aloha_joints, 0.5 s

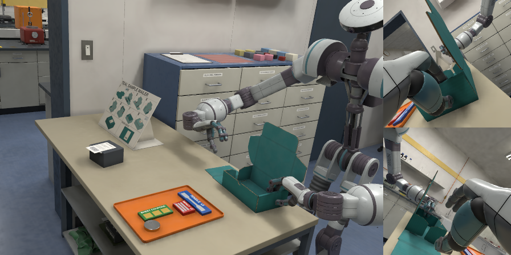R joints 35 51 -33 83 149 -74 -98, 589 -235 123, 2 82 -57, 1 57 82, 80, tips 21 8 153, 30 108 155, 5 109 154. L joints 29 43 -26 92 120 -66 -83, 579 166 50, 5 -63 -78, -6 78 -63, 17, tips 20 -43 151, 28 -79 154, 5 -81 153. Torso joints 549. Base. Camera 1571 1039 759, -51 -79 -33, -85 51 9
[0.500, 0.745, -0.457, 1.601, 2.093, -1.153, -1.457, 0.14, 0.020, -0.043, 0.151, 0.028, -0.079, 0.154, 0.005, -0.081, 0.153, 0.608, 0.883, -0.582, 1.457, 2.600, -1.288, -1.714, 0.68, 0.021, 0.008, 0.153, 0.030, 0.108, 0.155, 0.005, 0.109, 0.154, 0.549, 0.000, 0.000, 0.000]

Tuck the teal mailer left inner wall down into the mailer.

[0.418, 0.617, -0.313, 1.421, 2.361, -1.324, -1.690, 0.03, 0.020, -0.043, 0.151, 0.028, -0.076, 0.153, 0.005, -0.080, 0.153, 0.546, 0.760, -0.486, 1.332, 2.503, -1.393, -1.742, 0.68, 0.021, 0.008, 0.153, 0.030, 0.108, 0.154, 0.005, 0.109, 0.154, 0.549, 0.000, 0.000, 0.000]
